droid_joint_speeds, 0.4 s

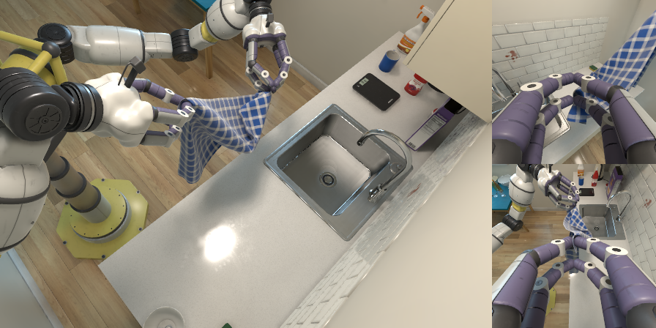R joints 117 25 -63 79 -72 84 -84, 711 -10 1532, 34 63 -70, 88 -48 0, 0, tips 30 -12 235, 29 12 236, -29 9 235, -29 -9 235. L joints 72 34 -16 76 94 -87 58, 898 331 1357, 42 -84 -35, -89 -45 -1, 0, tips 29 8 234, 29 -10 235, -29 -13 232, -29 11 232. Torso joints 605. Camera 961 -421 2160, -6 47 -88, 96 28 8

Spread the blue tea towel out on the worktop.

[0.12, -0.19, 0.02, -0.39, 0.10, 0.22, -0.21, 1.00, 0.000, 0.000, 0.000, 0.000, 0.000, 0.000, 0.000, 0.000, 0.000, 0.000, 0.000, 0.000, -0.34, 0.00, 0.07, 0.30, 0.10, 0.06, -0.06, 1.00, 0.000, 0.000, 0.000, 0.000, 0.000, 0.000, 0.000, 0.000, 0.000, 0.000, 0.000, 0.000, 0.000]
